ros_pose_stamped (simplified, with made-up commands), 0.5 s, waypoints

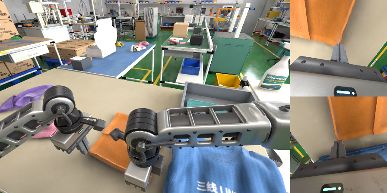R 293 93 50, 5 0 -100, 100 -1 5, 3. L 306 313 50, 5 0 -100, -100 0 -5, 3. Base. Head 20 34. Camera 123 30 449, 77 28 -57, 34 -94 0
right_pose: {position: {x: 0.2930, y: 0.0930, z: 0.0504}, orientation: {x: 0.709, y: 0.704, z: 0.016, w: 0.019}}
right_gripper: {position: 0.0026}
left_pose: {position: {x: 0.3058, y: 0.3126, z: 0.0500}, orientation: {x: -0.705, y: 0.709, z: -0.018, w: 0.016}}
left_gripper: {position: 0.0027}
base: {forward: 0.0000, left: 0.0000, turn_left: 0.000}
head: {pan: 0.351, tilt: 0.601}

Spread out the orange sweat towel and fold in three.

right_pose: {position: {x: 0.3246, y: 0.0940, z: 0.0904}, orientation: {x: 0.708, y: 0.706, z: 0.017, w: 0.017}}
right_gripper: {position: 0.0008}
left_pose: {position: {x: 0.3374, y: 0.3135, z: 0.0900}, orientation: {x: -0.706, y: 0.708, z: -0.018, w: 0.015}}
left_gripper: {position: 0.0001}
base: {forward: -0.0002, left: 0.0000, turn_left: 0.000}
